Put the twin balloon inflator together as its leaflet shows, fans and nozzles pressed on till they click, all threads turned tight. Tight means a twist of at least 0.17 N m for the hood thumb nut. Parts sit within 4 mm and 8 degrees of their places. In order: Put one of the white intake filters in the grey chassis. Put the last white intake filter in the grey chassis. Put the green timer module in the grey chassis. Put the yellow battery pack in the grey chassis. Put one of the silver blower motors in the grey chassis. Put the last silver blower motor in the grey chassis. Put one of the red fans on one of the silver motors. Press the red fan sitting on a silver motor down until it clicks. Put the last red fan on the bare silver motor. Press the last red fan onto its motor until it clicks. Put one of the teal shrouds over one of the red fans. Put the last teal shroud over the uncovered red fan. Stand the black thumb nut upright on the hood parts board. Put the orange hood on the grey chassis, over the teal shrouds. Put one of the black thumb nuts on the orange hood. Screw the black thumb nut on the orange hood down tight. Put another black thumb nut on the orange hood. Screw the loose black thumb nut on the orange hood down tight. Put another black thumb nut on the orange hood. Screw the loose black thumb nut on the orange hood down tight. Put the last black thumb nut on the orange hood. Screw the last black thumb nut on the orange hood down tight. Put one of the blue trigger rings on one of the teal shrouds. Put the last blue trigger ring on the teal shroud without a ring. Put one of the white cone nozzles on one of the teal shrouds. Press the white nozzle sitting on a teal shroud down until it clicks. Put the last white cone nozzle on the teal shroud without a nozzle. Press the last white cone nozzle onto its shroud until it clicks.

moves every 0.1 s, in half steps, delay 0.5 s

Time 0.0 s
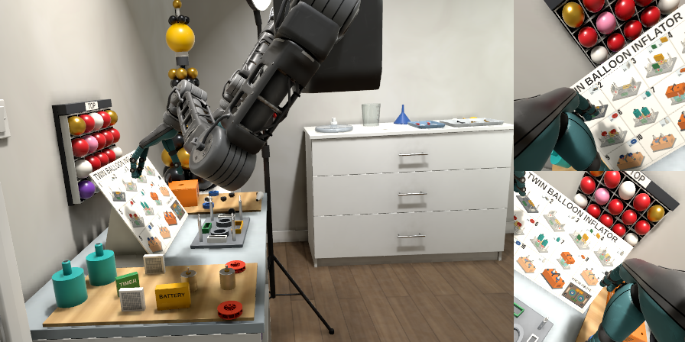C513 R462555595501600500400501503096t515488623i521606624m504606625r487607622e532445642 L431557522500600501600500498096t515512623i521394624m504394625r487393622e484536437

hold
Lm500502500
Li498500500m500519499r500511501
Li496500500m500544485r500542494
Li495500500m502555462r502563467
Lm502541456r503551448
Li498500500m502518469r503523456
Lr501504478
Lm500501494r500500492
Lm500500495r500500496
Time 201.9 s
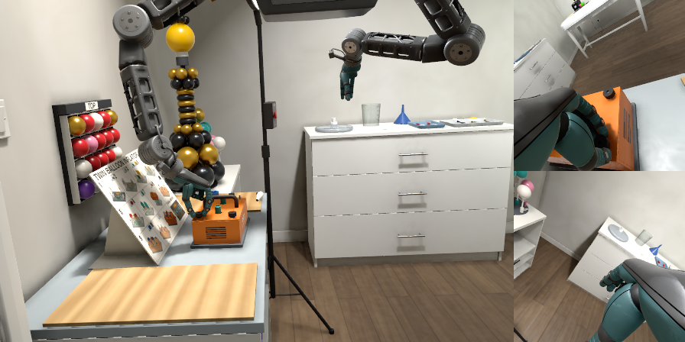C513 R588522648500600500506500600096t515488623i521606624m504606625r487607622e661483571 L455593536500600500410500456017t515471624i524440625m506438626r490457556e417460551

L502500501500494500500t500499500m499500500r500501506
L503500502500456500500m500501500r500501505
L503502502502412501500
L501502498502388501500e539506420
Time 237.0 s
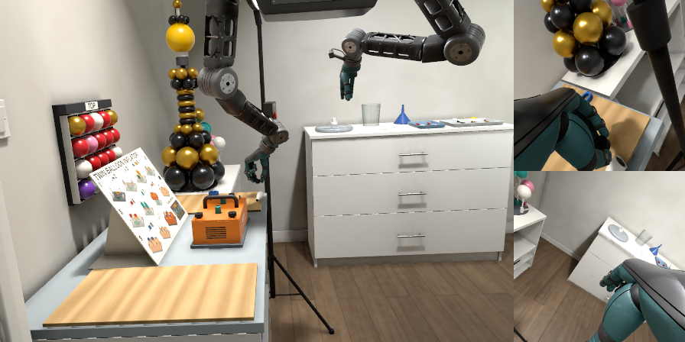C513 R588522648500600500506500600096t515488623i521606624m504606625r487607622e661483571 L497596647500600500588500452016t515472624i524442625m506439625r490458557e470500574

L474480384500474500500
L474480384500476500500
L474482388499478502500t501492498i499504499m500503499
L477486398499480502500e482462443
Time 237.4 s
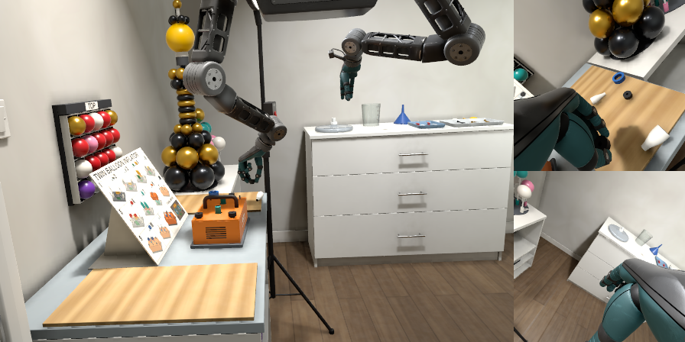C513 R587522648500600500506500600096t515488623i521606624m504606625r487607622e661483571 L492591623500600500594500467016t515472624i524443625m506439625r490457556e463497556

L485494427500484500500
L489502458500490500500i499505498
L496504483
hold
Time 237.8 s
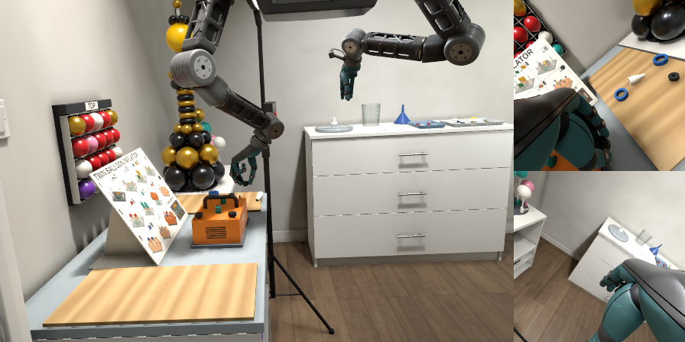C513 R588522648500600500506500600096t515488623i521606624m504606625r487607622e661483571 L486587598500600500599500485016t515472624i524443625m506439625r490457556e458489539

hold
L500500500
L500502500
L500506500
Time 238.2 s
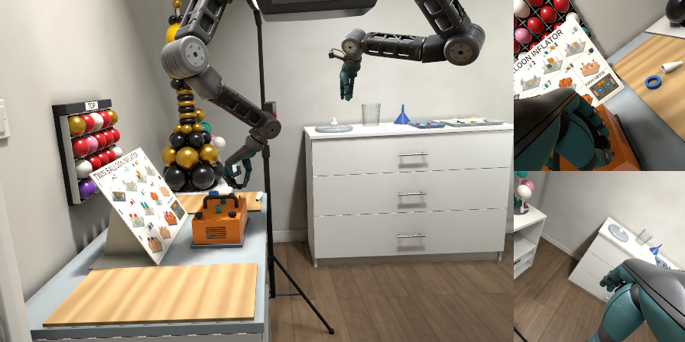C513 R587522648500600500506500600096t515488623i521606624m504606625r487607622e661483571 L482585582500600500600500496016t515472624i524442626m506439625r490457556e455483530

L500508500
L500510500
L498510499
L500510500
L500510500
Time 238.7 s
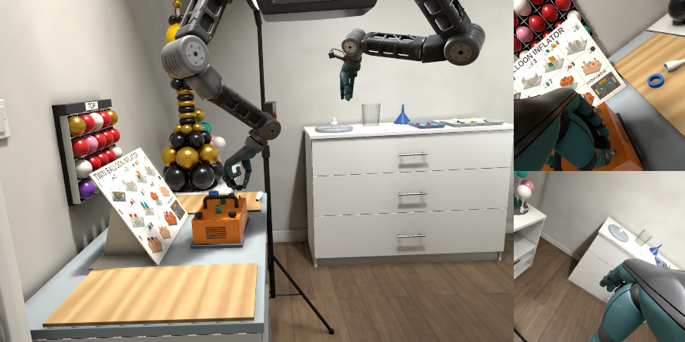C513 R587522648500600500506500600096t515488623i521606624m504606625r487607622e661483571 L482586581500600500600500497016t515472624i524443625m506439625r490457556e455483530

L500510500
L500510500
L500510500
L500512500
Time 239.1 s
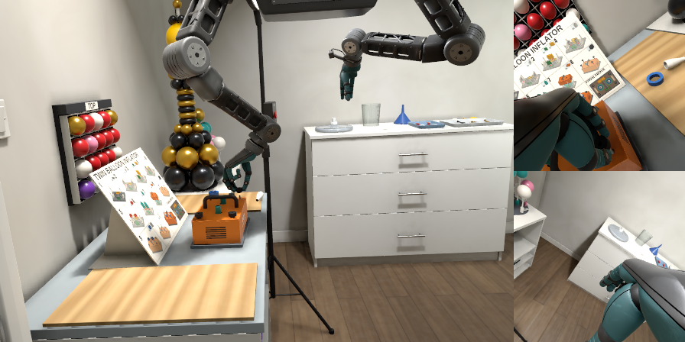C513 R588522648500600500506500600096t515488623i521606624m504606625r487607622e661483571 L482588581500600500600500497016t515472624i524443625m506439625r490457556e456484531

L500512500
L500510500
L500510500
L500510500
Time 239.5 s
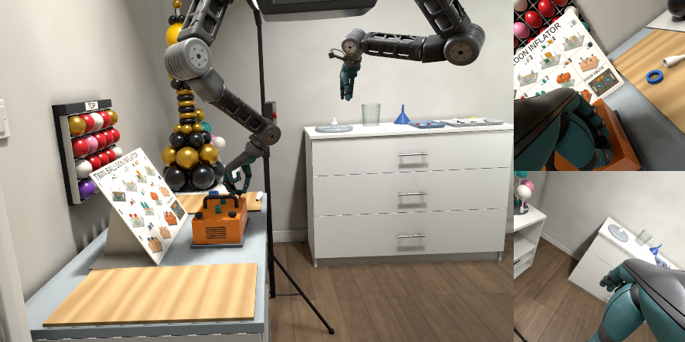C513 R587522648500600500506500600096t515488623i521606624m504606625r487607622e661483571 L482590581500600500600500497016t515472624i524443625m506439625r490457556e457485531

hold
L500500500t502490498
hold
hold
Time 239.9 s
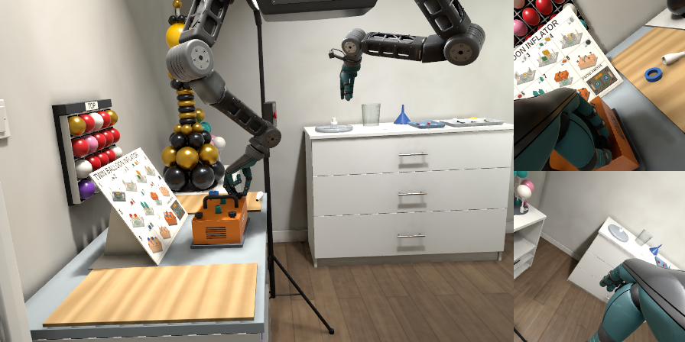C513 R588522648500600500506500600096t515488623i521606624m504606625r487607622e661483571 L482592581500600500600500497016t515472624i524443625m506439625r490457556e458486532

hold
hold
hold
L500500500500544500500t502488497i499506498m500505498
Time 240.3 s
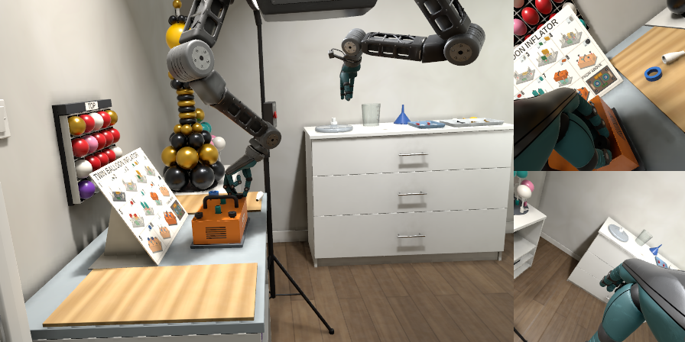C513 R588522648500600500506500600096t515488623i521606624m504606625r487607622e661483571 L482593581500600500600500497016t515472624i524443625m506439625r490457556e458486532

L501500498501590498500t502486496m499506498
L501500498499610497500e412468530
L503500499498610499500i498507498
L503500499500612500500t500487496
L501500498501612498500
L501500498499612497500e425464561
L500500500498610499500
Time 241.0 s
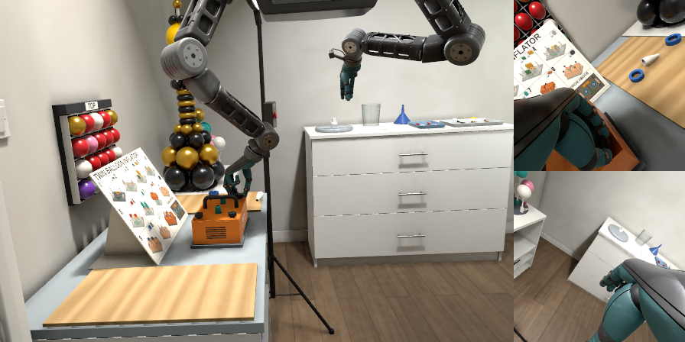C513 R588522648500600500506500600096t515488623i521606624m504606625r487607622e661483571 L482593581500600500594500466016t516472624i524443625m506440625r490457556e452483533

L500500500498610499500t499487497i499508497
L501500498499612497500
L500500500499612497500
L500500500498604499500
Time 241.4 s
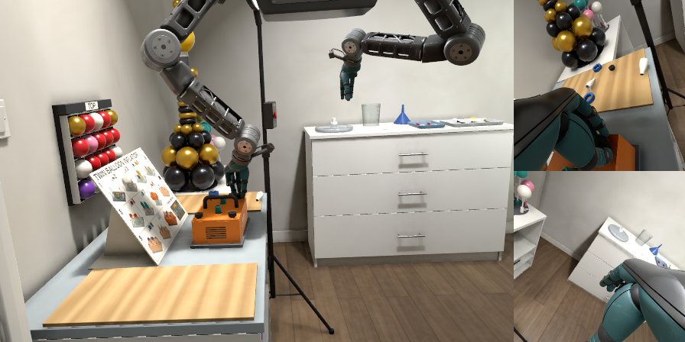C513 R588522648500600500506500600096t515488623i521606624m504606625r487607622e661483571 L483593581499600500540500408015t517471624i523442626m505440625r490457556e435476542

L498500499498566499500t498486496m501504498
hold
L499500502500504500500
Lt499489497i499506498
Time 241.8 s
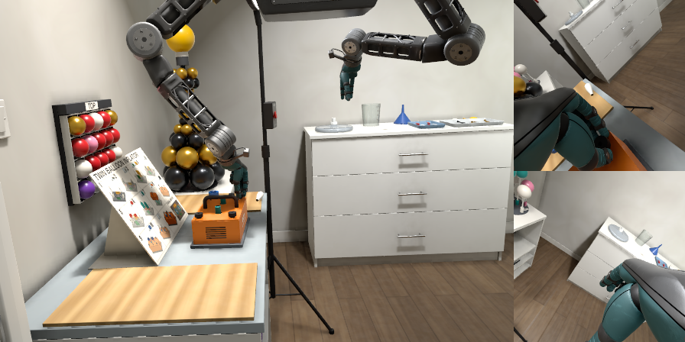C513 R587522648500600500506500600096t515488623i521606624m504606625r487607622e661483571 L484593581500600500461500408015t516472624i524443625m505440625r490457556e423469555

Lt500490497i499505498m499504498
Lt500492498i499504499
L499500502t500497500i499501500m500501500
L499500502500492500500t500501500i500499500m501499500
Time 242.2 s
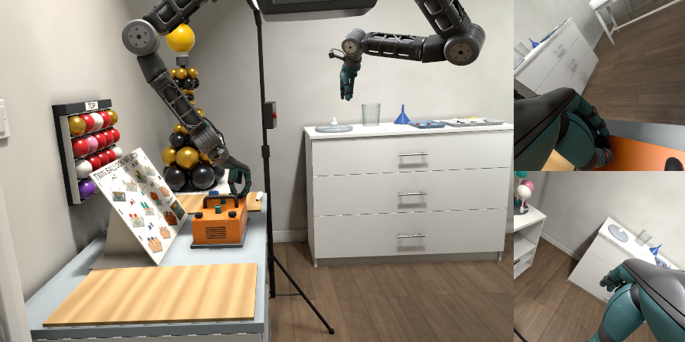C513 R588522648500600500506500600096t515488623i521606624m504606625r487607622e661483571 L484593580500600500422500438016t515472624i524443625m506439625r490457556e419466563

L499500502500456500500t500503500i500497500m501497500
L499500502500416500500t500505500i500495500m500495500e520518458
L500500500500394500500t500505499i500488499m500493500r500502504
L500502500501390503500t500501500r500501505
L498502499501390503500i500494500r500501505
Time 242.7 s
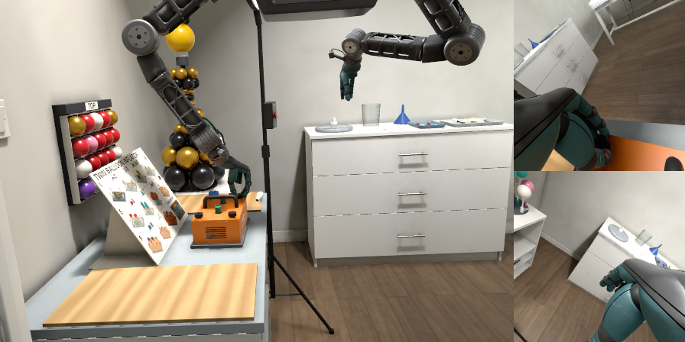C513 R588522648500600500506500600096t515488623i521606624m504606625r487607622e661483571 L484593580500600500422500437017t515473624i524442626m506439625r490457556e419466563

L499500497501390503500r500501506
L498500499501390503500t500499500i500501500r500501505e566536445
L500500500502390501500
L500500500502390501500
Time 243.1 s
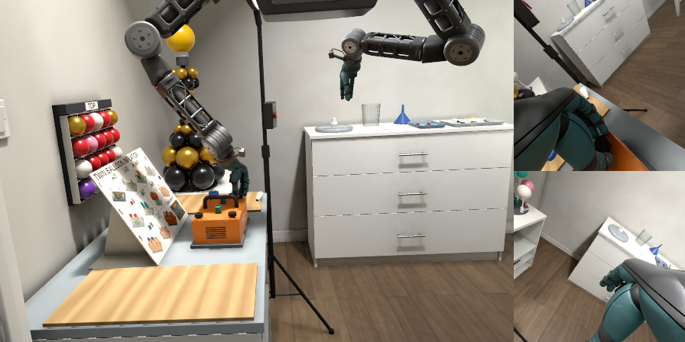C513 R587522648500600500506500600096t515488623i521606624m504606625r487607622e661483571 L483593581501600500472500404030t515478624i524433625m507432625r490459558e423469555

L501500498499390502500
L500500500499390502500e585534471
L499500502501390503500
L500500500501390503500
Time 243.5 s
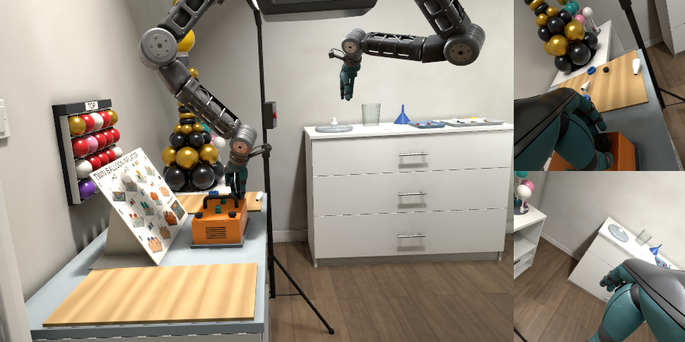C513 R588522648500600500506500600096t515488623i521606624m504606625r487607622e661483571 L482593581500600500550500414031t515476624i524430625m507431625r490460565e434476542

L502500497500390500500t500495500i500504500m499505500e585526490
L501500498502390501500
L497500501501392503500m500505500
L500500500499392502500t501500500i500504500m500505500e575516510
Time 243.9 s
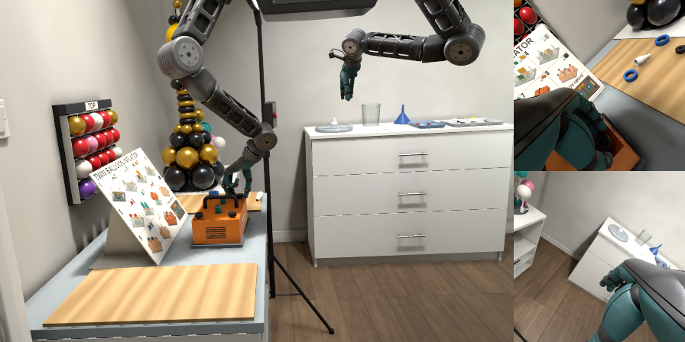C513 R588522648500600500506500600096t515488623i521606624m504606625r487607622e661483571 L482593580500600499597500477030t515476624i524431625m507431625r490460566e451483533

L498500499499406502500m500505500
L498498499499482502500i500504500m500505500
L499500502500562500500i500504500m500505500e457494494
L499500502501602498500m500500499
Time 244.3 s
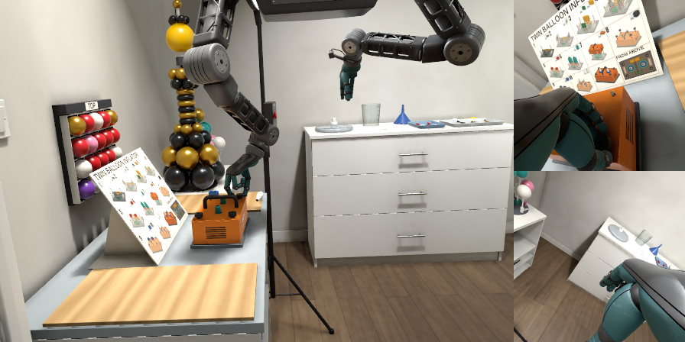C513 R588522648500600500506500600096t515488623i521606624m504606625r487607622e661483571 L482593580500600500583500556024t514474625i524434625m506435625r490460566e469489531

L498500503501610498500i499504501m500499500
L500500504500610500500i499502500e417480504
L501500503500608500500t500493499m500505499
L502500501499608497500t500488497i499504498m500507498r500500497
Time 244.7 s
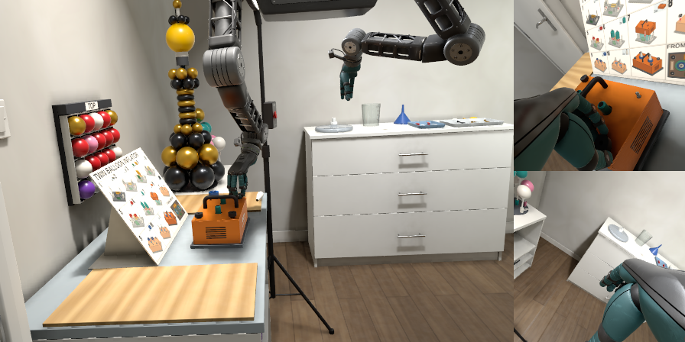C513 R588522648500600500506500600096t515488623i521606624m504606625r487607622e661483571 L482593580500600499557500582020t515474625i524438625m506440626r490460566e481491532

L504500500499608497500t500486497i499505498m500507498e415472522
L503500502501608498500t499490498m500505498r500500497
L503500502501608498500t499491498r500500497
L504500500499606497500m500506497
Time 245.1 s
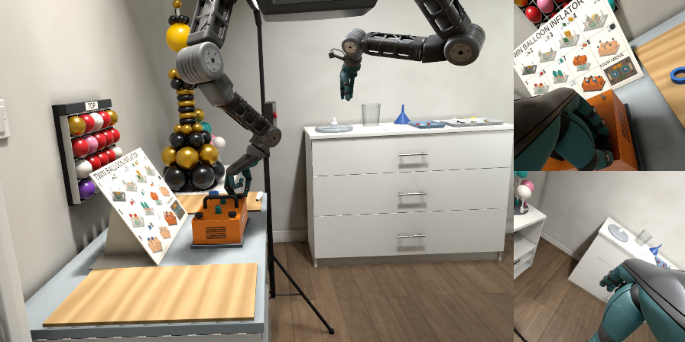C513 R588522648500600500506500600096t515488623i521606624m504606625r487607622e661483571 L482593580499600500599501516020t516475625i524440626m506439626r490460566e465488531

L504500500499606497500r500500497e425466551
L504500498499608497500
L504500498499608497500r500499497
L504500498498606499500
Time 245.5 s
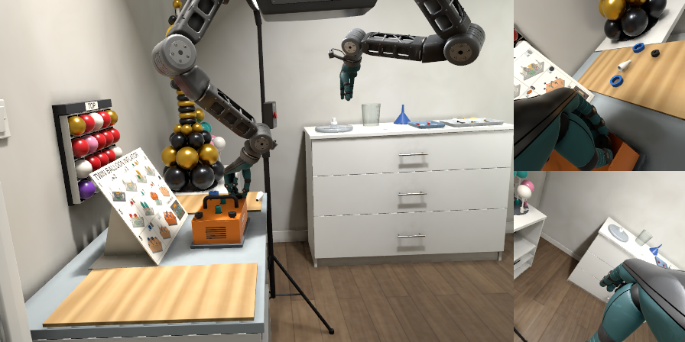C513 R587522648500600500506500600096t515488623i521606624m504606625r487607622e661483571 L482593581500600500580500439017t516472624i524440626m506440626r490460562e447482535

L504500498498606499500
L504500498499608497500r500499498
L502498497499600497500e469476563
L500498496498562499500
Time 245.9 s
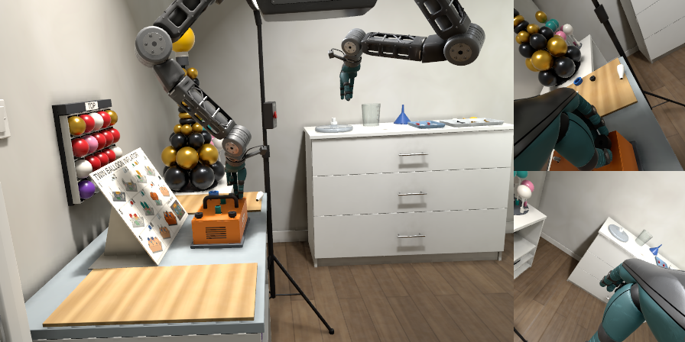C513 R587522648500600500506500600096t515488623i521606624m504606625r487607622e661483571 L483593581500600500512500401017t516472624i524440625m506440625r490460559e431475546

L500500496498522499500
hold
Lt500489497r500499500
L501500498500500500500t500488497i499506498m499508497
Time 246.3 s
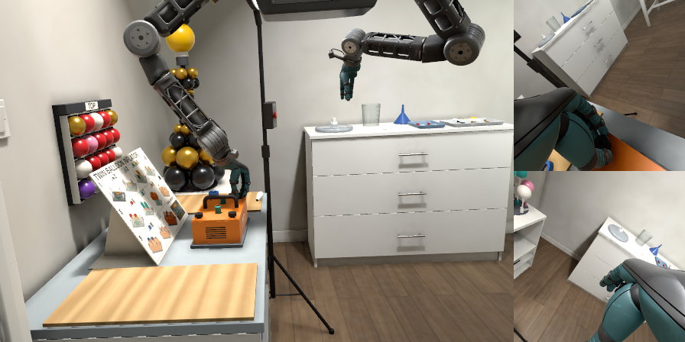C513 R587522648500600500506500600096t515488623i521606624m504606625r487607622e661483571 L483593581500600501437500422017t515472624i524440625m507440625r490458556e421468558

hold
hold
Lm500507497
L500500500500500500500
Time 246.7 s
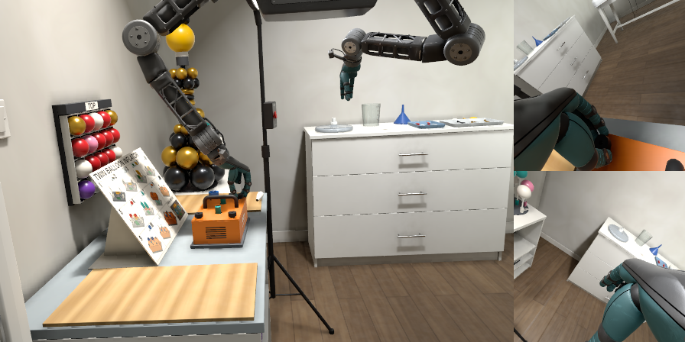C513 R588522648500600500506500600096t515488623i521606624m504606625r487607622e661483571 L484593581500600500424500435017t515472624i524440625m507440625r490458556e419466563

hold
hold
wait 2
Lt500495499i500503499m500503499
L501500498498496499500t500501500i500499500m500499500
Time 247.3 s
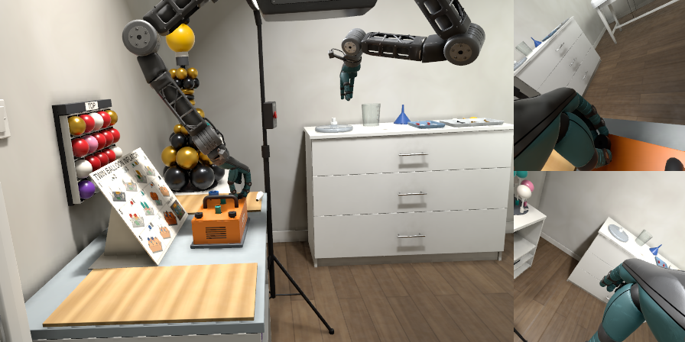C513 R588522648500600500506500600096t515488623i521606624m504606625r487607622e661483571 L484593581500600501423500436017t515472624i524440625m506440625r490457556e419466563

Lt500502500i500497500m500498500
Lt500504500i500495500m500496500
Lt500506500i500492500m500491500r500501503
Lt500503500m500490500r500501505
Lt500499500m500494500r500501505
L499498502t500498500m500499500r500501505
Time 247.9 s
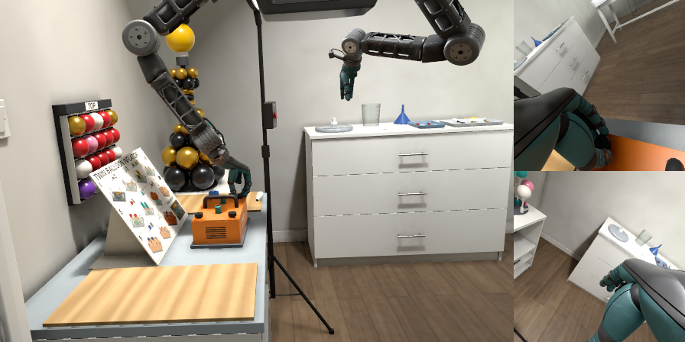C513 R588522648500600500506500600096t515488623i521606624m504606625r487607622e661483571 L484593581500600500424500435018t515473624i524440625m506440626r490457556e419466563

L499498502500472500500r500501505
L499500502500430500500r500501504
L501502498500402500500
L500502500501392503500r500501501
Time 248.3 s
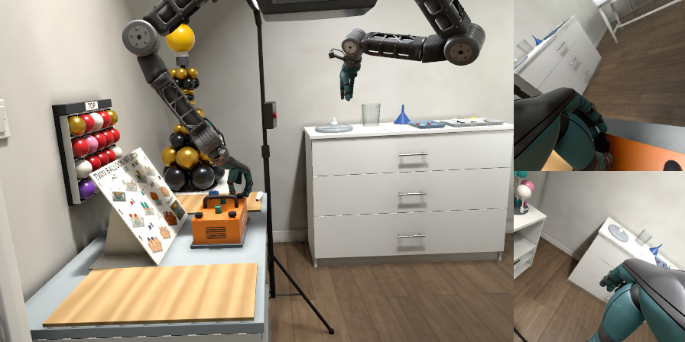C513 R588522648500600500506500600096t515488623i521606624m504606625r487607622e661483571 L484593580500600500424500435031t515478624i524432625m506431626r490458558e419467563

L499500502501390503500
L498500499501390503500e555534443
L498500499502390501500
L497500501502390501500
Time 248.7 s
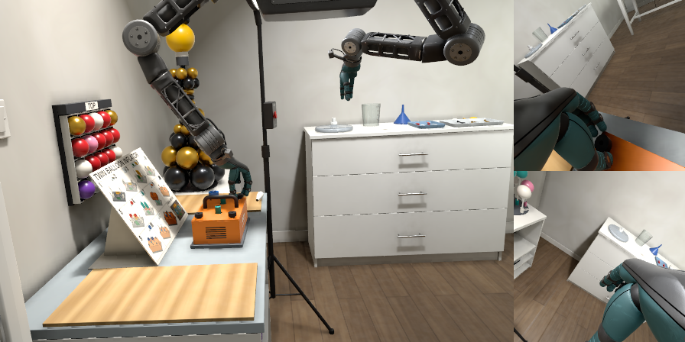C513 R587522648500600500506500600096t515488623i521606624m504606625r487607622e661483571 L483593581501600500441500419031t515476624i524431625m506430626r490459565e421468560

L498500499499390502500
L498500499499392502500e578536460
L498500499501392503500
L498500499501390503500
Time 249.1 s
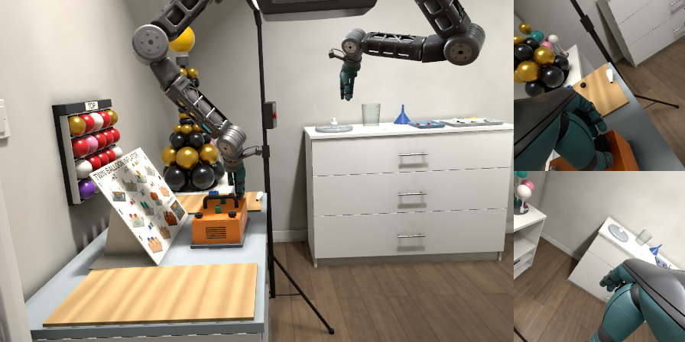C513 R588522648500600500506500600096t515488623i521606624m504606625r487607622e661483571 L483593581500600499516499401031t515476624i524431625m506430626r490460566e430474547

L501500498499390502500e586528481
L500500500499392502500t500498500i500501500m500502500
L497500501501392503500t500495500i500505500m500505500
L499500497501392503500t500495500m500505500e578520500
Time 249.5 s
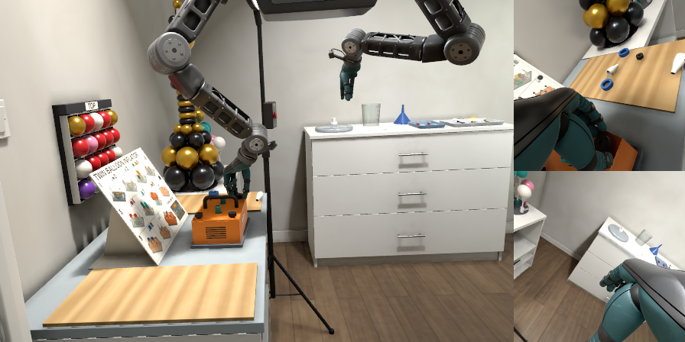C513 R588522648500600500506500600096t515488623i521606624m504606625r487607622e661483571 L482593581501600500582499443031t515476624i524431625m506430626r490460566e445481536

L501500498499394502500t500495500i500505500m500505500
L500500500500396500500t500501500i500505500m500505500
L498500499500448500500t501501500i500505500m500505500
L497500501499534502500i500505500m500506500e472498499
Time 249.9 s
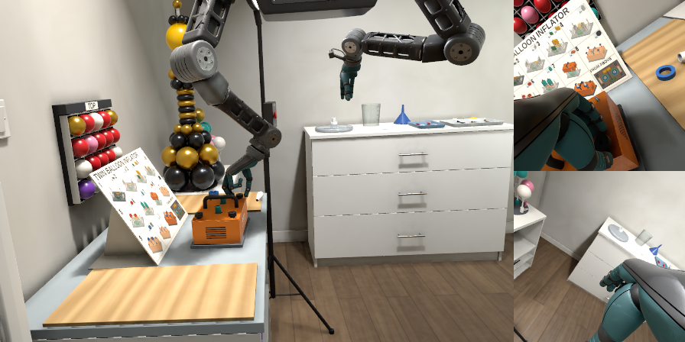C513 R588522648500600500506500600096t515488623i521606624m504606625r487607622e661483571 L482593580500600500598500520030t515476624i524431625m506431626r490460566e463487532

L496500502500592500500i500506500m500506500
L499500502501608498500t500496499i499502499m500501499
L501500503501610498500t500489498i499503499m500502498r500500499e422480500
L501500506500610500500t500484496i498505497m500504497r500500497
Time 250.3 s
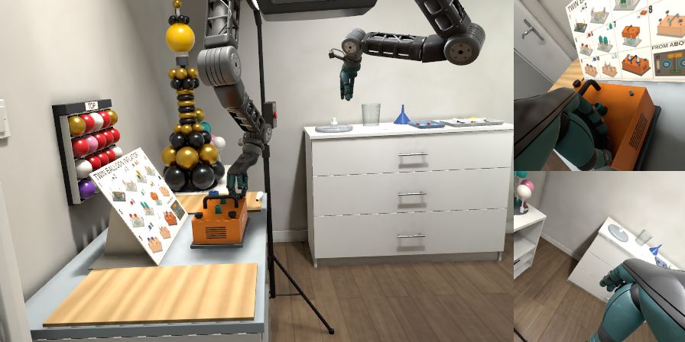C513 R588522648500600500506500600096t515488623i521606624m504606625r487607622e661483571 L482593580500600500554500584021t514473625i524437625m506437626r490460566e480491532

L501500503500608500500t500484496i498508497m500506497
L501500503501608498500m500507497r500500497e413474521
L501498503499608497500t501486496r500500497
L502498504499606497500t501489497m500506498
